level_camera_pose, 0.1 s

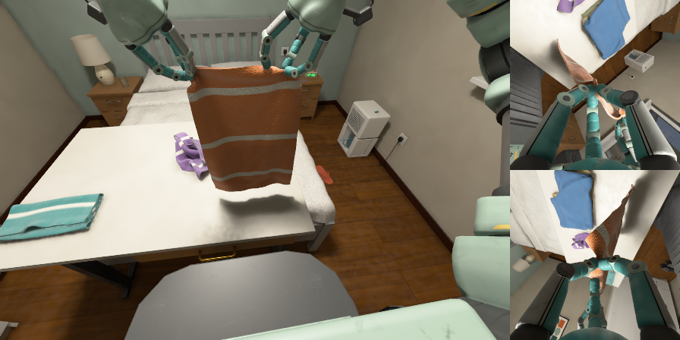R 66 148 423, -30 91 29, -35 18 -92, 20, tips 0 -1 145, 7 10 141, -36 20 146. L -136 147 392, 32 87 37, -14 -34 93, 0, tips 0 10 148, 5 -2 148, -3 -7 146. Base. Head -8 48. Camera 1433, 0 75 67, 100 0 0
R516537356470591529465518408020t500500500i500500500m500500500 L466537348532587537486466593000t500500500i500500500m500500500 B500500500 E500500

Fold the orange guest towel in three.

R516537359469590531465520408037t500523481i479482483 L466537351532586540486463592043t500468477i466519466m531523468
